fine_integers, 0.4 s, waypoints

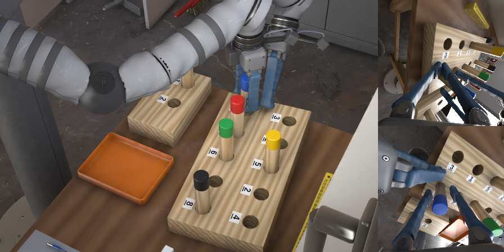R 596 -5 98, 0 0 -100, 50 -87 0, 49. L 640 17 65, -9 -66 -75, -11 -74 67, 0. Camera 749 -983 1073, -19 65 -73, 97 23 -5
59649,-463,9835,-30340,-8124,23,4927,64045,1743,6510,24063,-1714,-655,0

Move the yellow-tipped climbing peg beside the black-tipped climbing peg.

59659,-407,10456,-30340,-8125,10,5433,64012,1751,6012,24085,-1705,-663,0
